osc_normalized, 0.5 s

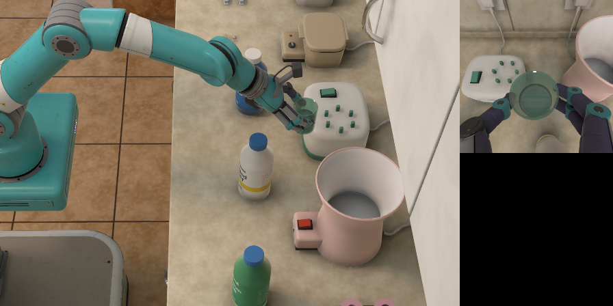R 666 -50 216, 74 4 -67, 6 -100 1, 39, tips 0 -29 122, 10 25 123, -10 25 123. Camera 472 -1030 1343, 3 62 -79, 100 -2 3

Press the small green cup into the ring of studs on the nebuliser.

[0.186, 0.132, -0.132, 0.009, 0.005, -0.012, 0.54, 0.000, 0.000, 0.000, 0.000, 0.000, 0.000, 0.000, 0.000, 0.000]
